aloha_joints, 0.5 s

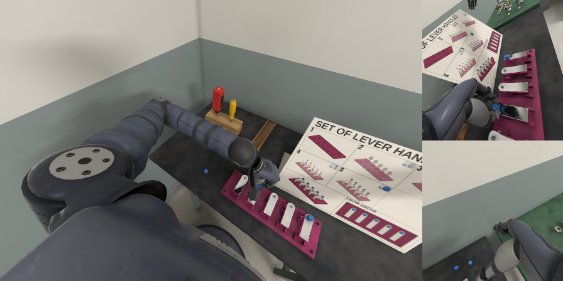R joints 52 62 -12 56 72 -71 36, 617 -613 1128, 38 57 -73, 70 -69 -17, 96, tips 15 -12 123, 21 106 124, 4 106 125, -13 107 122, -28 104 102. L joints 64 36 -87 130 42 -65 43, 371 2 951, -1 0 -100, -59 81 1, 10, tips 15 -33 124, 24 -57 126, 6 -58 125, -10 -42 59, -21 -41 54. Torso joints 754. Base. Head 35 52. Camera 112 43 1459, 50 35 -79, 57 -82 0
[1.125, 0.635, -1.524, 2.275, 0.741, -1.142, 0.758, 0.10, 0.015, -0.033, 0.124, 0.024, -0.057, 0.126, 0.006, -0.058, 0.125, -0.010, -0.042, 0.059, -0.021, -0.041, 0.054, 0.906, 1.087, -0.218, 0.979, 1.248, -1.238, 0.636, 1.00, 0.015, -0.012, 0.123, 0.021, 0.106, 0.124, 0.004, 0.106, 0.125, -0.013, 0.107, 0.122, -0.028, 0.104, 0.102, 0.754, 0.000, 0.000, 0.000, 0.611, 0.910]

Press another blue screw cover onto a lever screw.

[1.111, 0.634, -1.532, 2.263, 0.723, -1.131, 0.754, 0.00, 0.015, -0.040, 0.123, 0.024, -0.053, 0.125, 0.006, -0.055, 0.124, -0.010, -0.042, 0.059, -0.020, -0.040, 0.054, 0.907, 1.086, -0.218, 0.977, 1.248, -1.238, 0.636, 1.00, 0.015, -0.012, 0.123, 0.021, 0.106, 0.124, 0.004, 0.106, 0.125, -0.013, 0.107, 0.122, -0.028, 0.104, 0.102, 0.754, 0.000, 0.000, 0.000, 0.611, 0.910]
